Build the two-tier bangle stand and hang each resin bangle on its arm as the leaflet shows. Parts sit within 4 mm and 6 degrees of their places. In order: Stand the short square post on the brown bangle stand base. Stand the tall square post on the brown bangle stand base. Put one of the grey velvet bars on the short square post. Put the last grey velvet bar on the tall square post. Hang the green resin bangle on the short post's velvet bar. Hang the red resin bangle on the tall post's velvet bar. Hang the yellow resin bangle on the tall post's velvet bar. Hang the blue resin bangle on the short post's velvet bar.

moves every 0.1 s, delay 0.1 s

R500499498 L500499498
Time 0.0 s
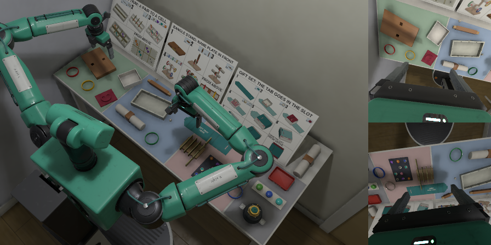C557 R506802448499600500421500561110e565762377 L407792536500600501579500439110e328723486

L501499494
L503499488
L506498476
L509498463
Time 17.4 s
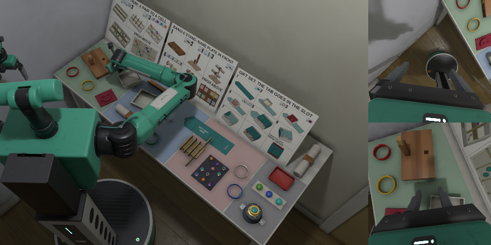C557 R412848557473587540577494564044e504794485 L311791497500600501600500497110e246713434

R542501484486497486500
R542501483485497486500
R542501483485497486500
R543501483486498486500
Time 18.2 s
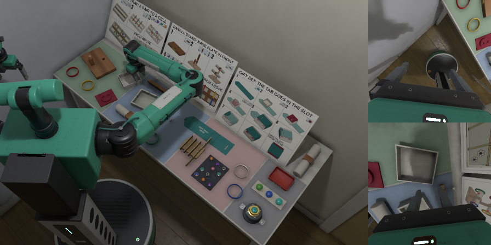C557 R447849543507600500569495572044e511784481 L311791497500600501600500497110e246713434

R543499484486498486500e501491500
R543498484486497486500e501491500
R541498484486497487500e500492501
R539498484487498487500e500495500
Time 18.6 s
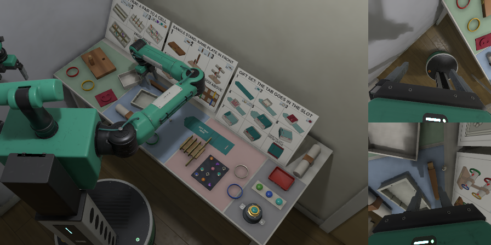C557 R464849536526595481566497575044e513781480 L311791497500600501600500497110e246713434

R532497487489498489500e499491501
R523498491492499493500e497489503 Le501496503
R513500494495499496500e498493502
R505498498e497497503 Le501503501
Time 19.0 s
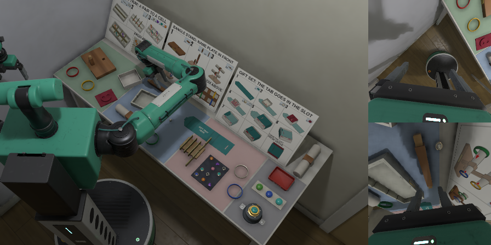C557 R476848532538587469564500577044e513777480 L311792497500600501600500497110e246713434

hold
hold
hold
hold
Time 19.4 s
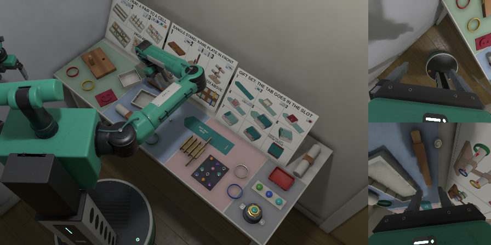C557 R476848532539586468564500577044e513776480 L311791497500600501600500497110e246713434

hold
R499500499
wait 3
R500505500
R499511500
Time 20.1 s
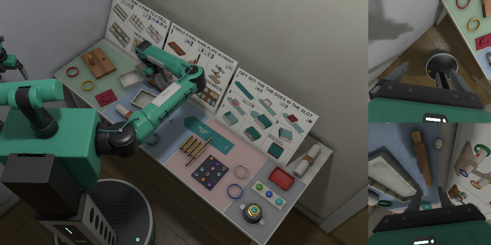C557 R476848532539587468564500577044e513776480 L311791497500600501600500497110e246713434

R497518499
R496523499
R498523499500501500500
R500518500
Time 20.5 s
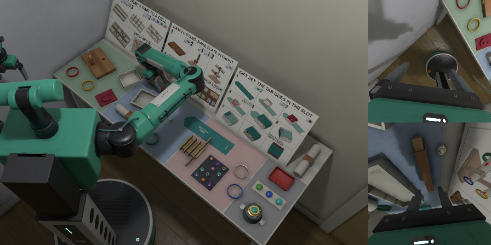C557 R475856532539586468564500577044e511780481 L311791497500600501600500497110e246713434

R500512499
R499507499
hold
R500500499
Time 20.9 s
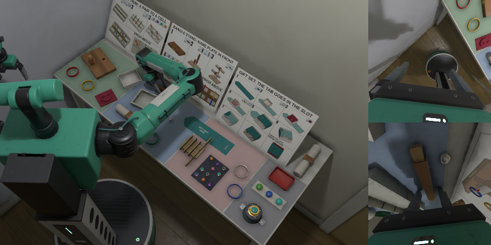C557 R475862532538586467564500577044e510783482 L311791497500600501600500497110e246713434

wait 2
R500499499500500500460
R500499499500500500460
R500499500500500500460
hold
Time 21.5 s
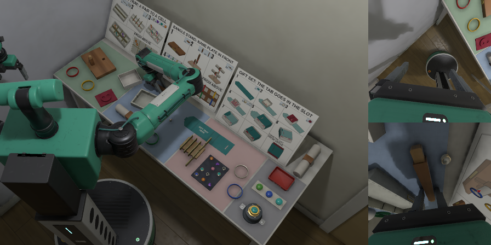C557 R475862532538586468564500577019e510783482 L311791497500600501600500497110e246713434

hold
hold
R500497499501500500500
R500493499
R499484500503500503500
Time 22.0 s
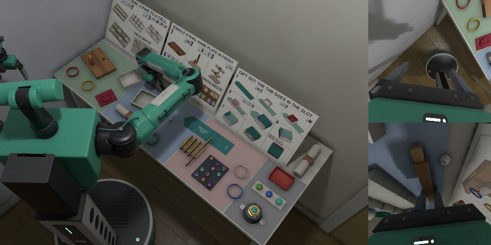C557 R475862532538587468564500577019e510783482 L311791497500600501600500497110e246713434

R496474502507501507500
R490469505511502510500
R482472510513503512500
R473478516513503513500
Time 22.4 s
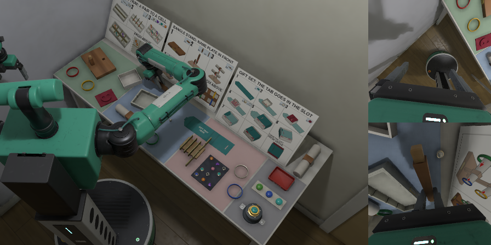C557 R473853533531592476565498576019e515779478 L311791497500600501600500497110e246713434

R466484521513502514500
R461488523514502513500e495500505
R459489524515503513500e494499506
R458489524515503514500 Le501499502
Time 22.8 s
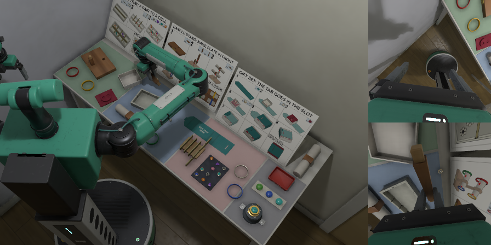C557 R460846542513599493569496573019e516777477 L311791497500600501600500497110e246714434

R458490525514502514500
R458491525514502514500
R459494525514502513500
R458493525515502514500
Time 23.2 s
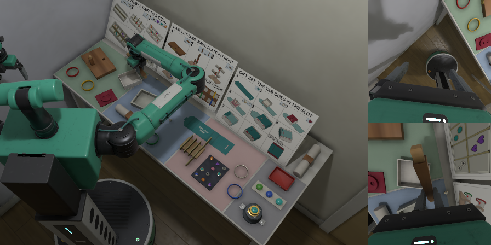C557 R443842553494599514572495569019e512778480 L311791497500600501600500497110e246713434

R458493526515503514500
R458495525514503514500
R458495525514502513500
R459496525515502513500
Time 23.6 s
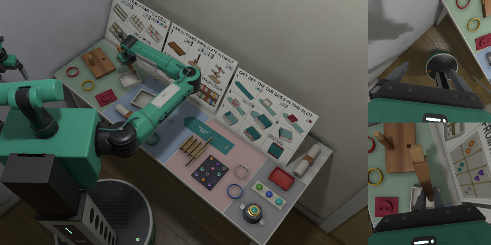C557 R425840564477591534576495565019e508783484 L311791497500600501600500497110e246713434

R459496525515503514500
R458497525515503514500
R459497524515503514500
R459498523515502513500
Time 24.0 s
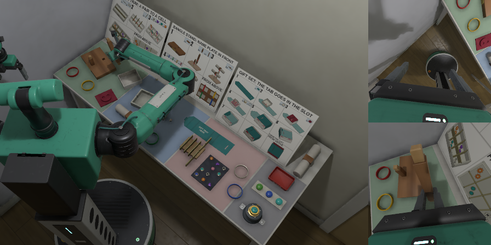C557 R408838575463577552579497561019e501790488 L311791497500600501600500497110e246713433

R460499523514502513500
R464502520512502512500e474526507
R472507515510502510500e477526504
R482510510508502506500
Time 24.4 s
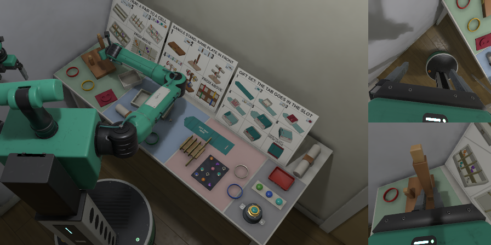C557 R392838585453558566581499558019e491800491 L311791497500600501600500497110e246713433

R492511505504501503500
R498507501
hold
R500500499501500500500
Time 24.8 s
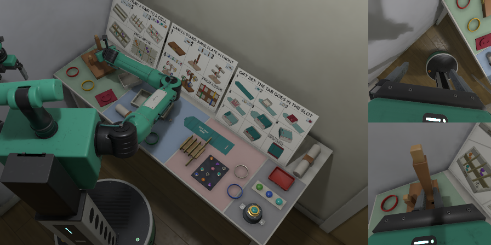C557 R387843588451551571582500557019e487807491 L311791497500600501600500497110e246713434

hold
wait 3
R501499498
hold
hold
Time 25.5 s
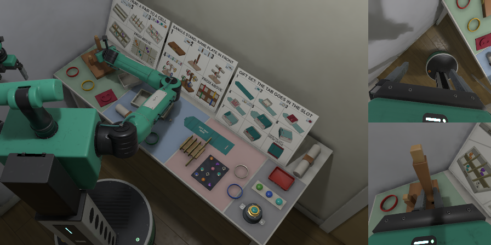C557 R387843588451550571582500557019e487807491 L311791497500600501600500497110e246713433

hold
R502500499
R502501499
R503504499500501500500
R504506499
R503508499
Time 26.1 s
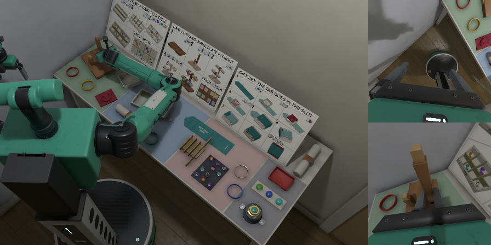C557 R387844588451550571582500557019e487808491 L311791497500600501600500497110e246713434

R502508500
R501510499
R501511499500501499500
R501509499
